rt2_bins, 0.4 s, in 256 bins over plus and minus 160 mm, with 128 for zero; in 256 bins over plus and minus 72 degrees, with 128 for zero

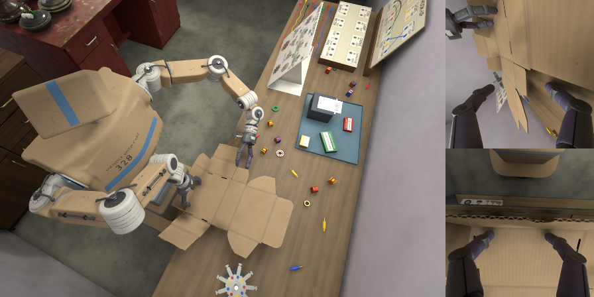R 359 -25 810, 19 1 -98, 0 100 1, 89, tips 0 -53 146, 0 53 147. L 512 176 859, 15 -92 -37, 33 40 -86, 89, tips 0 53 146, 0 -52 146. Base. Camera 605 -187 1785, -20 39 -90, 91 41 -3

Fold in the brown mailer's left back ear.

0 130 128 133 128 128 129 77 128 128 128 128 128 128 127 105 128 128 128 128 75 128 128 128 128 128 128 128 128 128
